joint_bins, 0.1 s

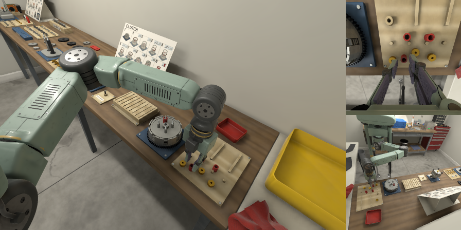R joints -49 101 86 114 78 89 -73, 667 -68 64, 0 0 -100, 14 -99 0, 27. Torso joints 618. Base. Camera 378 -246 547, 52 54 -66, 76 -64 8

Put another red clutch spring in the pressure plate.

129 127 130 128 130 127 129 58 128 128 128 128
